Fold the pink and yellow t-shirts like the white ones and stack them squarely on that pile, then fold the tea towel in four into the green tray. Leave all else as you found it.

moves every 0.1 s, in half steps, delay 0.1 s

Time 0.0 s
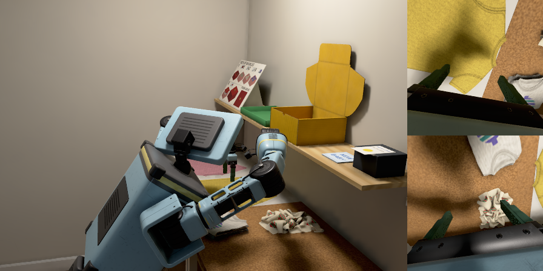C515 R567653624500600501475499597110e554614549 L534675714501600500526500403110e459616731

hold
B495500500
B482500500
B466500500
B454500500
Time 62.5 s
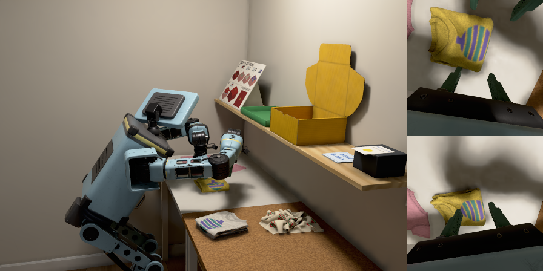C515 R533683749486599507525510404060e520647673 L504684742515598513526509404060e485634811

R502508500502500502500 L502508500
R500518500502500502497 L502516500502500500497
R500528500502502502500 L502524500504500502500
R500532500504502500500 L500528500506500502500
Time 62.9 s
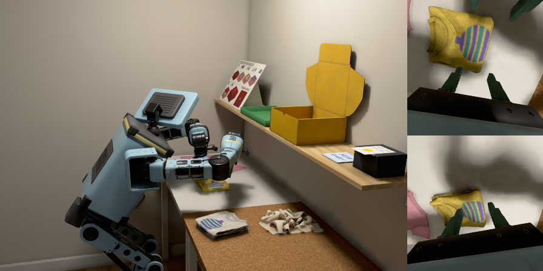C515 R534685749485599508524511404057e520648672 L504687742514598514526510404057e485635811

R500536500506500500500 L502530500
R498536502504500502497 L502532500506498502497
R498538502504500502500 L500532500506498502500
R500536502506500502500 L500532500506500502500
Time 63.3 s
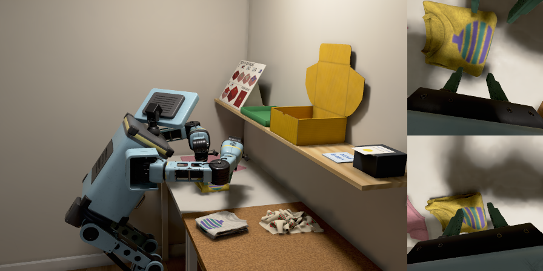C515 R533693749484598511523514404054e520653670 L505694742513597518526514405054e486638809

R500532500 L500530500
R500528500 L500528500e502510496
R500528502 L500526500e502508496
R500526500 L500524500e502510496
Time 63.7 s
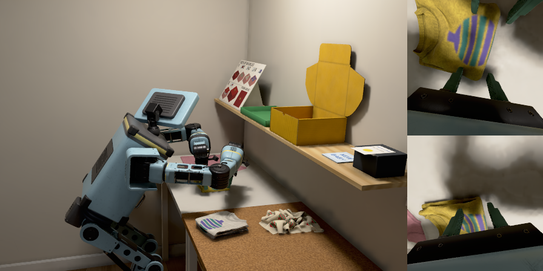C515 R534700749484598513523517404054e520657669 L505700742512597520526517405054e487641807

R498522500 L500522500e502512496
R500516500 L500518500
R500518500 L498518500500500500500
R500512500 L500512500
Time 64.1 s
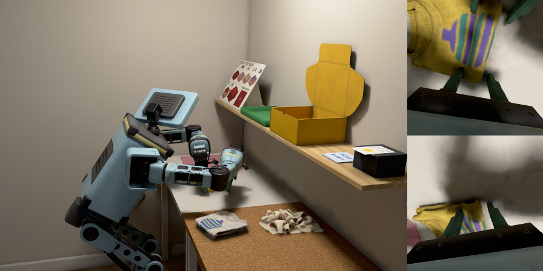C515 R533705749484598513523517404055e519660669 L505705742512597520526517405054e487644807

R500506500 L500508500
hold
hold
R500502502500500500495 L500502502500500500495
R498502504502500500490 L498502504502500500490
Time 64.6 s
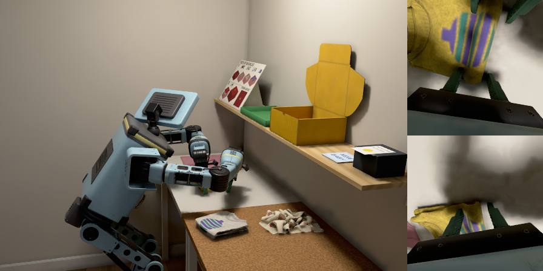C515 R533706749484598513523517404055e519661668 L505706742512597520526517405054e487645807

R498502506 L498502506
R498502504504500502495 L498502504504500502496
R498502506506500502500 L500502506506500502500
R500502504506500502494 L500502506506500502492
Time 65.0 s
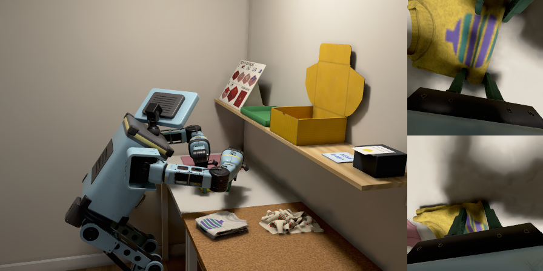C515 R533706750483597515523519405040e519661668 L504706743512597522526519405041e487644807

R498502506506500502500 L498502508506498502500
R498500506506502502495 L498502506508498502497
R498502506508502502500 L500502506508500502500
R500502506510500502495 L500502506510500502494
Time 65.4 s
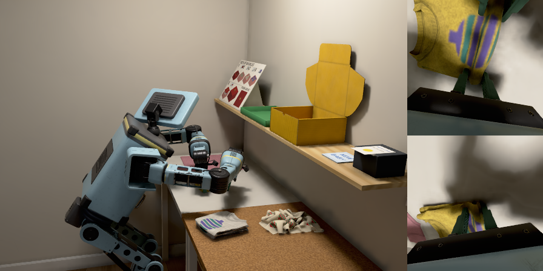C515 R533706752482596520523524406029e519662667 L504706744511596527526524406030e487644805

R500502506512500504500 L498502508512498504500e502488478
R498502506514502504495e498510484 L498502508514498504495e500480476
R498502506516502506500 L498504508518498504500e500486474
R498504508518500506490 L498504508518498506490e500482464
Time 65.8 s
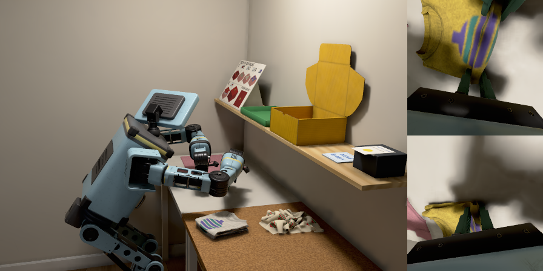C515 R533706752480594529521532408020e519665664 L504706745509593535527532409020e487642801

R498504506514500504490 L498502508514500506490
R500500504506500502494 L500500508508500502494
R500500504502500502494 L500502506502500500494
R500502504500500500495 L498502502500500500495
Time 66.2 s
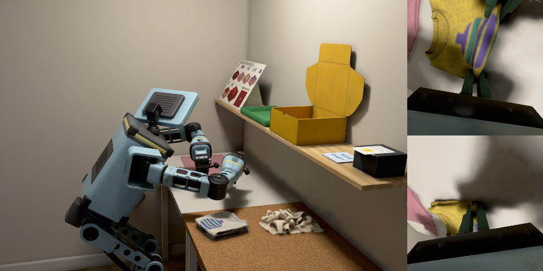C515 R532705754478590538520542411010e518667661 L504705747506589545526542413010e487639796

R500502500500500500495 L498502500500500500495
R500502500500500500495
L500504500
hold
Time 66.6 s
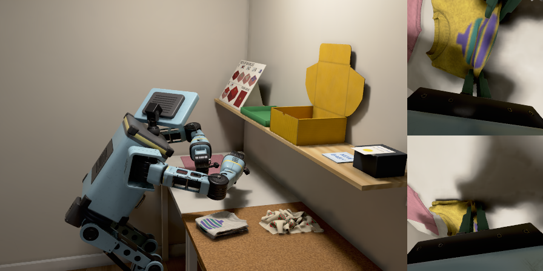C515 R532705754478590538520543412009e518667661 L504705747506589545526542413009e487639796

hold
R500494502496500498500 L498494502496500500500
R498484504494500498500 L496484504494500500500
R496476506494500498500 L494476506494500500500e494472514
R496470506494500498500 L494470506494500498500e490456512
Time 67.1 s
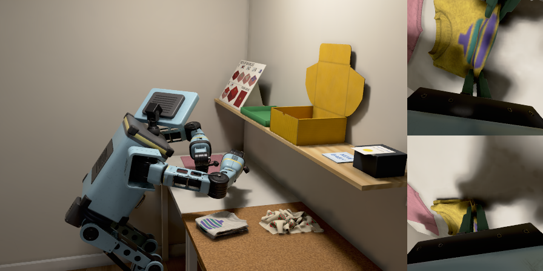C515 R532703755478591536520540411009e518666662 L503703748506590543526540412009e487638798

R494466508492500498500 L492468506492500498500e488458522
R492466510488498496500 L490466510488500498500
R492464512488498496500 L492464512488502496500
R490466514488500496500 L490466514488502498500
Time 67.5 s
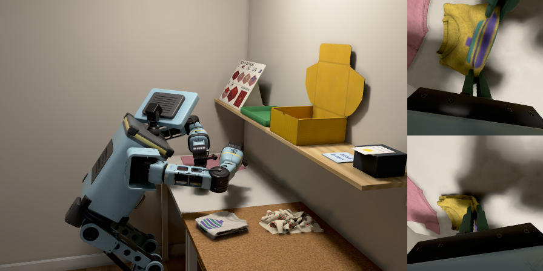C515 R530696757480593529521533408009e519660667 L501696750508593536527533409009e485630803

R490468514488500496500 L488468514488500498500
R488468516488498496500 L488468514488500498500
R488470516488498496500 L488472516488502496500
R490474516488500496500 L488474516490502496500
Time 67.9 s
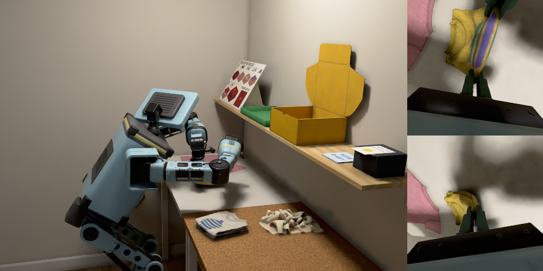C515 R528689760482596521523524406008e520654674 L499689753510596527526524407009e482626812

R490478514490500498500 L490478514492500498500
R492482512492500498500 L492482512492500500500
R496492506
L498498502498500500500
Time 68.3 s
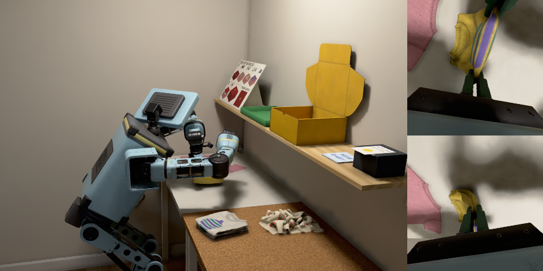C515 R526684763484598514523518404008e520649681 L497685756512597521526518405008e480625820

R500500500
hold
R500498500 L500498500
R500492500e498492500 L500492500e500500500
R500480500e496482502 L500480498500500498500e504502502
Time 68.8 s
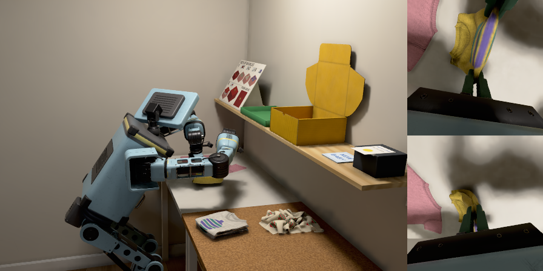C515 R526684763484598514523518404008e520649681 L497684756512597521526517405008e480625820

R500466500e494472502 L500468500e504498502
R500456500500498498500e494460502 L498458500e502488500
R500448500e494456504 L498448500e500482500
R500448500e494456504 L500448500e498478500
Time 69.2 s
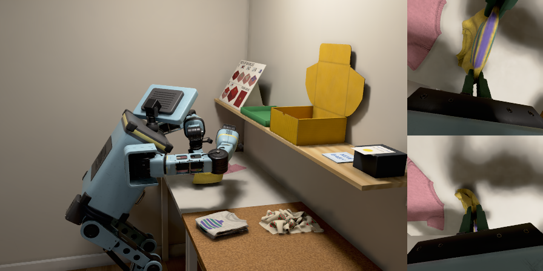C515 R526677763484598514523518404008e519643682 L497678756513597521526517405008e480623821

R500458500e494462502 L502458500e498478498
R502466500e494466500 L500466500e498478498
R502462500e494464500 L500462498e498476498
R500462500e494462500 L500462500e498476498
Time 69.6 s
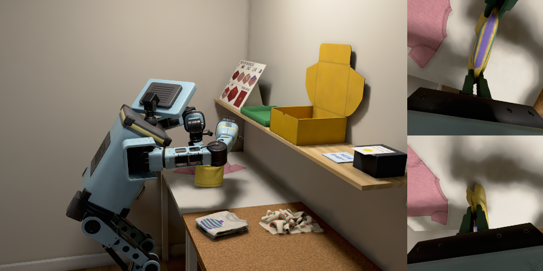C515 R526667763484598514524518404008e517634682 L497668756513597521526517405008e480618820

R500464500e494464500 L500464500500500498500e498474500
R500464500e494462500 L500464500e498472500
R500464500e492462502 L500464500e496474500
R500458500500500498500e492458500 L500460500e496472498
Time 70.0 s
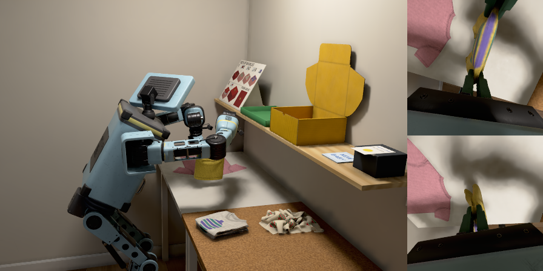C515 R526659763484598514524518404008e516625683 L497659756514597521527517405008e479613820

R500462500e492460500 L500462500e494472498
R500466500e490462502 L498464500e494476498
R502464500e488458502 L500464500e494476496
R500470500500500502500e488458502 L500470498e492478496
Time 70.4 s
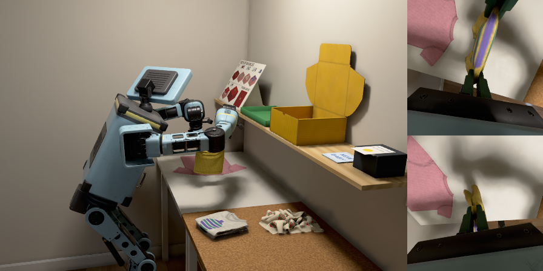C515 R526651763485598514524518404008e514617683 L497651756514597521527517405008e478607820

R500486500e490472502 L500484498498502502500e494494498
R500500500 L500496500e498510500
L500502502500500502500e502516498
Le502506498
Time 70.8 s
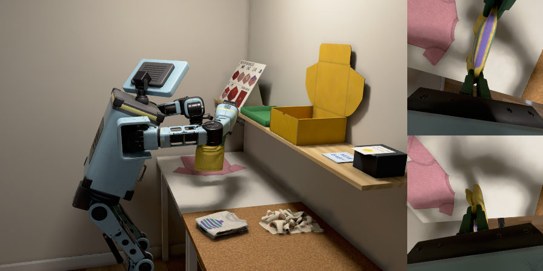C515 R526647763484598514523518404008e512611683 L497647756513597521526517405008e476605819

R502494500500500500500
R500496500
hold
hold
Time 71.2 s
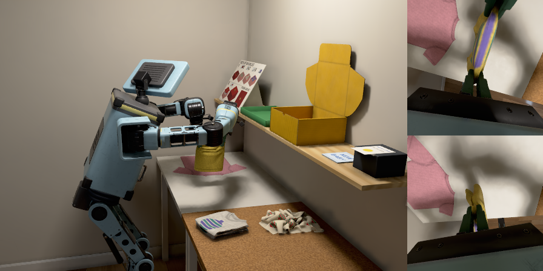C515 R526647763484598514523518404008e512611683 L497647756512597521526518405008e477606819

hold
hold
hold
hold
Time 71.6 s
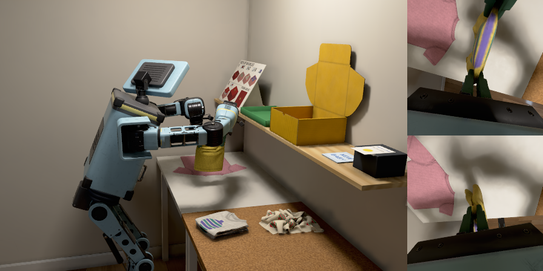C515 R526647763484598514523518404008e512611683 L497647756512597521526517405008e477606819

hold
hold
hold
hold
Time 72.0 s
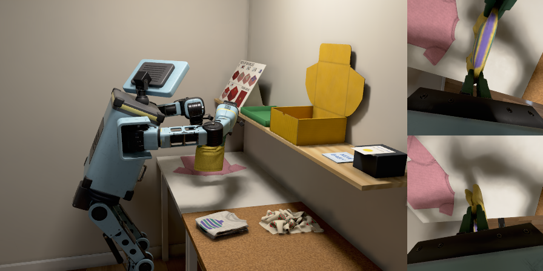C515 R526647763484598514523518404008e512611683 L497647756512597521526517405008e477606819

hold
hold
hold
B500499500
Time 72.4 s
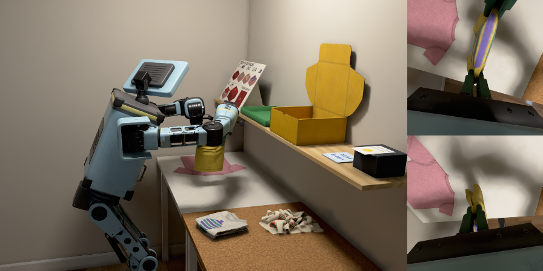C515 R526647763484598514523518404008e512611683 L497647756512597521526517405008e477606819

B500497498
B500494496
B500490495
B500486493
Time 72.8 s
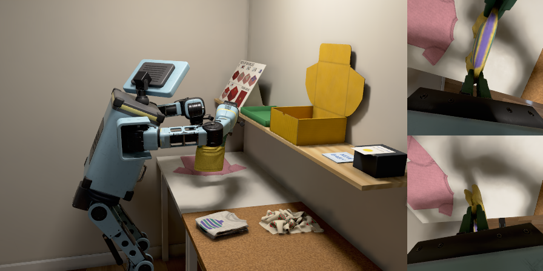C515 R526647761484598514523518404008e512611681 L498647754512597521525517405008e478606818

B500483491
B500480489
B500477488
B500474487
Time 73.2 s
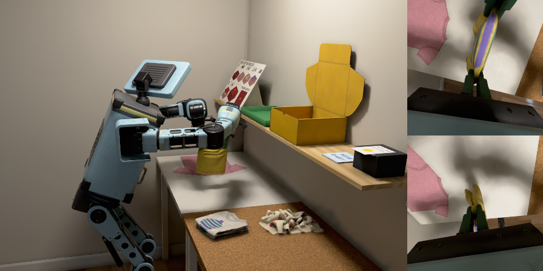C515 R529647749484598515520518404008e513611672 L500647743513597521522517404008e482606809

B500472485
B500470484
B499467482
B499465481
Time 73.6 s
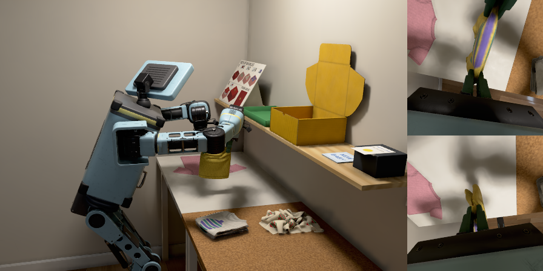C515 R533647731485598516515518403008e513611655 L504647726514597520518517403008e488606793

B500464481
B500463481
B499462480
B499462479
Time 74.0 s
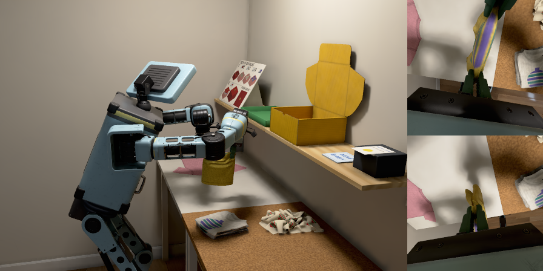C515 R537647707486598516510518402008e512611633 L507647704515597519512517402008e495606773

B499462479
B500461479
L500500500 B500461479
B500463480
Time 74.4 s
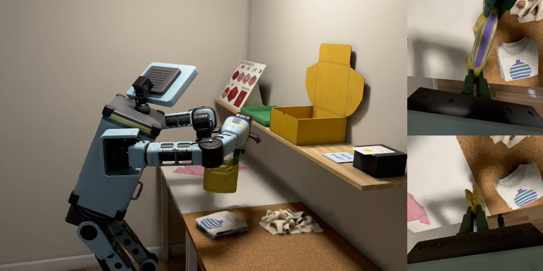C515 R539647682487598517503518402008e509611610 L509647681516597518506517402008e501606750

B499464481
B499465482
B500466482
B500468483
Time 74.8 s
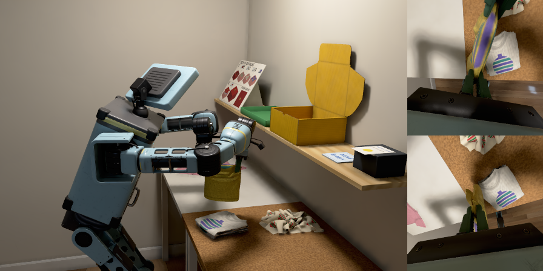C515 R539647659488598518498518402008e505611588 L509647659517597517500517402008e506606728

B500471484
B500474486
B500476487
B499479488
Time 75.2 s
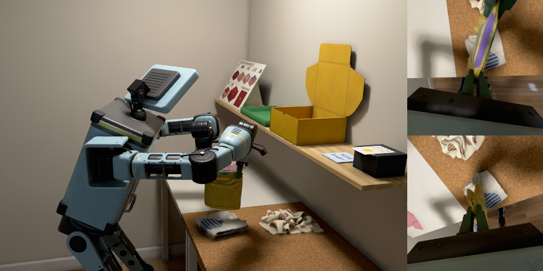C515 R539647640489598519493518402008e502611570 L509647642518597516496518402008e509606710

B500482490
B500485492
B500488494
B500492496
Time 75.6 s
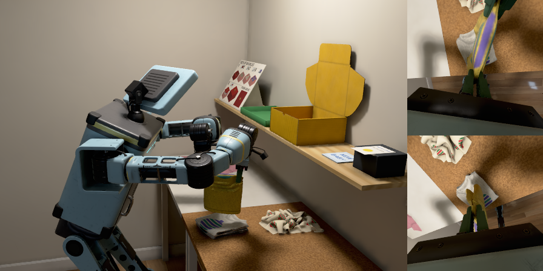C515 R538647629489598519490518402008e499611559 L508647632519597516493518402008e510606699

B500495498
hold
hold
hold
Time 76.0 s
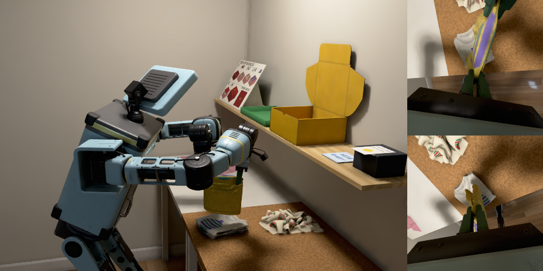C515 R538647626489598519490518402008e498611556 L508647629519597516492517402008e511606696

hold
hold
hold
hold
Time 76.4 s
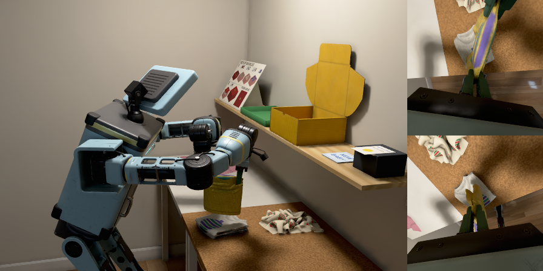C515 R538647626489598519490518402008e498611556 L508647629519597516492517402008e511606696

R504500504500506500500 L506500510500506500500e500496514
R510500506500512500500 L510500518500512500500e498486526
R514500510498516500500 L514500524500514500500e496478534
R516500512498516500500 L516500526498516500500e492468538
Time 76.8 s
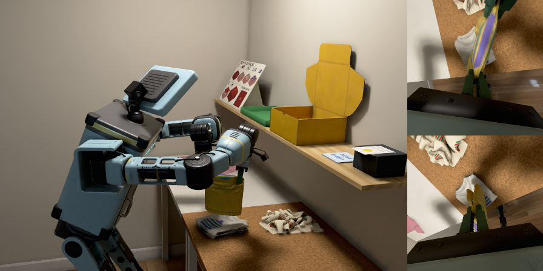C515 R539647627490598519484518403008e498611557 L510647632520597515487517402008e510605699

R516504512498518500500 L518502530498520502500e491466546
R516502512500522500500 L522502534500522500500e491472548
R518504514500522500500 L522504536500522500500e489476550
R518502516498522498500 L524502536498522500500
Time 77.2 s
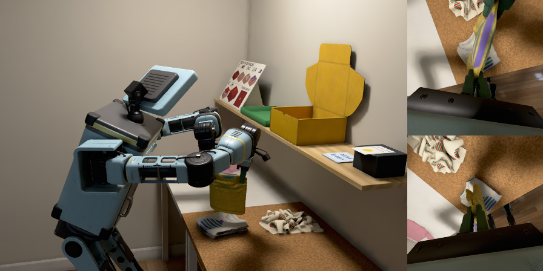C515 R543648630493598520470517406008e498610560 L515648639522597511473517405008e509598708

R518502518498524498500 L526500538498524500500
R518508516500524500500 L526508540500524502500
R520506516500524500500 L528506538500524500500
R520506516498526500500 L530506538500524500500
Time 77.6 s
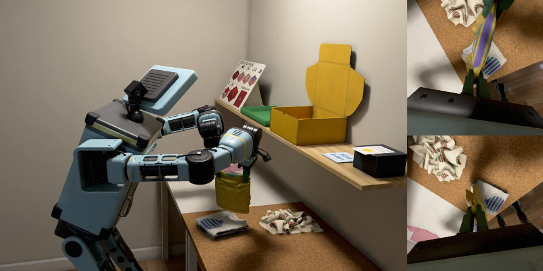C515 R547648633497598520455516412008e499610564 L521648647523597506456516411008e507598719

R518508518498526500500 L530506540500524500500
R518508520500524500500 L530508540498526502500
R518510518500524500500 L530510538498526502500
R516510518500524500500 L532510538500524500500
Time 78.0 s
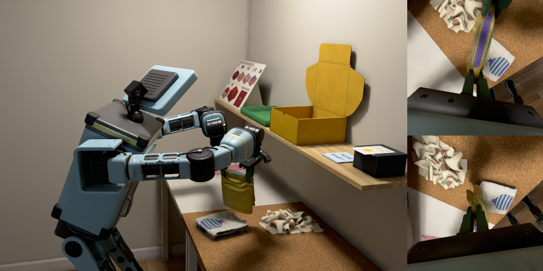C515 R551650637500598520439515422008e499610570 L528650655523597501440515421008e504602729

R514510518500524500500 L530510536500522500500
R514510518500524500500 L528510534500522500500
R514510516498522500500 L528510532500522500500
R512510516498520500500 L528510530498520500500
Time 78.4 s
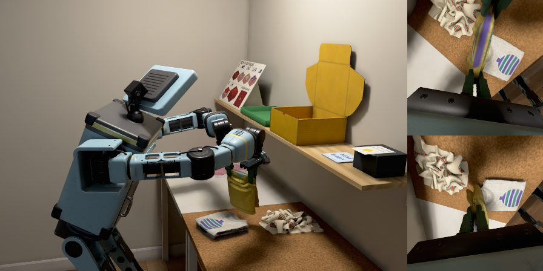C515 R554652641503598519426515434008e499610575 L534652663522597497428515432008e501605737

R510508516500518500500 L526508528498518500500
R510510514500516500500 L522508524500518500500
R508508512500514500500 L520508520500516500500
R508508510500514500500 L516508518500512500500
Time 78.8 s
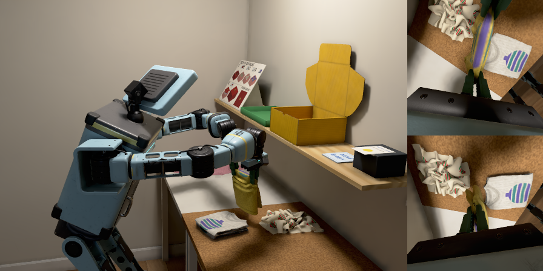C515 R557655644505598518418514444008e499610580 L540654668521597494419514443008e499607742

L510504512500508500500
hold
hold
hold
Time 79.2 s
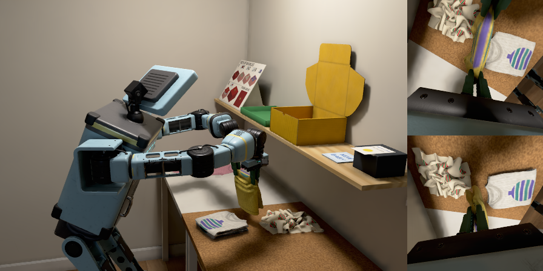C515 R557655645506598518416514448008e499611582 L542655670521597492417514447008e498609744

hold
hold
hold
hold
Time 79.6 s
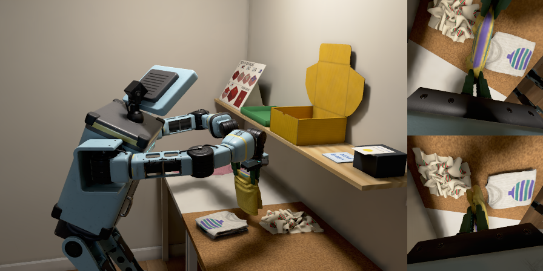C515 R557655645506598518416514448008e499611582 L542655670521597493417514447008e498609744

hold
hold
hold
hold
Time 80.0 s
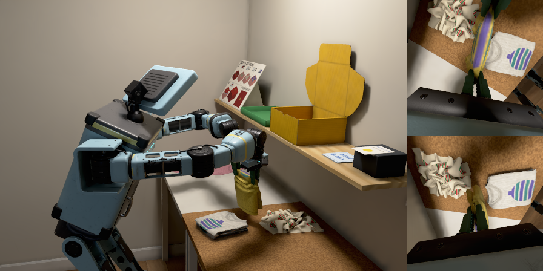C515 R557655645506598518416514448008e499611582 L542655670521597493417514447008e498608744

hold
hold
R500502500
R498508500 L498508500
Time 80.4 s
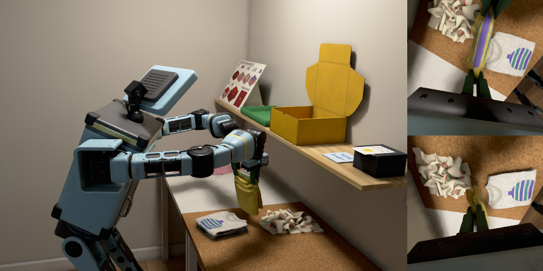C515 R557655645506598518416514448008e499611582 L542655670521597493417514447008e498608744

R496516500 L496516498502500498500
R496520498502502498500 L494520498
R494522498 L494522496502500498500
R492524496502500498500 L494524498502500498500
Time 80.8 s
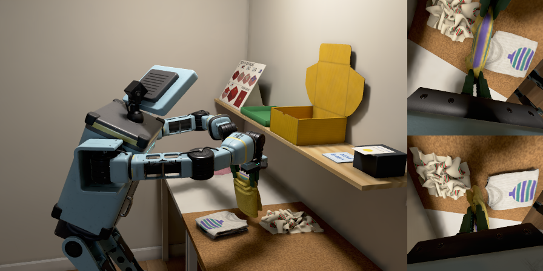C515 R557659645507598518416515449008e499612580 L541659670522597493417515446008e498610744

R492524496502500496500 L490524496502500496500
R488524494502500496500 L488524494
R486524492504500498500 L486524492502500496500
R484524490504500498500 L484524490
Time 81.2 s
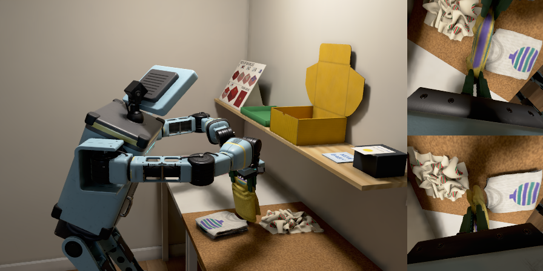C515 R554664644509598520416518449008e500616575 L539664669525597495418518446008e498612744

R482522486502502496500 L482522488502500496500
R478524484502502496500 L478524486504500496500
R476524484504500496500 L476524484504500496500
R478524484504500496500 L476522484502502496500
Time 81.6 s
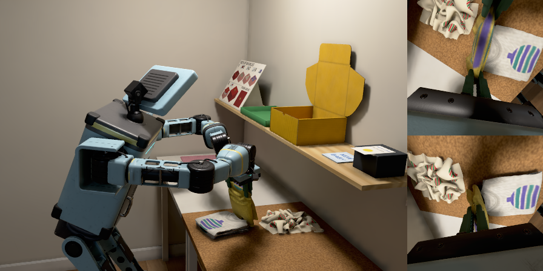C515 R550669641512597522416522449008e499619567 L534669666528596497418522446008e499614743

R476522484502500496500 L476522484502502496500
R474522484502500496500 L476522484504500496500
R474520482504500496500 L474522484504500496500
R474522482504502496500 L474520482504500496500e512504480
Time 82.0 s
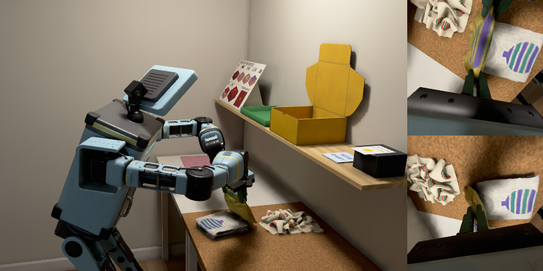C515 R545674638515596524417526450008e498623559 L529674663531595499419525447008e500617740

R474522482504502496500 L472520482504500494500e512504480
R474522482504500496500 L474520482504500494500
R474520482504500496500 L474522482502500496500
R474522482502500496500 L474522482502500496500
